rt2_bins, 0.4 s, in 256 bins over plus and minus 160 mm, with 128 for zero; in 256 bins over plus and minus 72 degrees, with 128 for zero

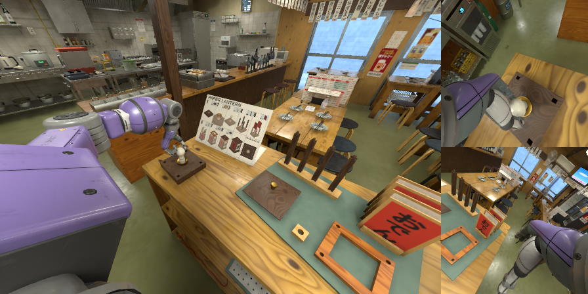R 420 -361 355, 0 0 -100, 100 0 0, 96, tips 15 -12 123, 21 106 124, 4 106 125, -13 107 122. L 429 568 110, 42 -23 -88, 77 -42 48, 24, tips 16 -19 124, 15 -74 126, 6 -44 74, -10 -40 67. Base. Head 40 37. Camera 132 56 556, 61 51 -60, 65 -76 0

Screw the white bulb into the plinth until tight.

0 128 128 128 128 128 128 0 128 128 128 128 128 128 128 128 128 128 128 128 130 128 128 128 128 44 235 129 115 125 130 140 125 128 128 125 128 128 124 128 128 128 128 128
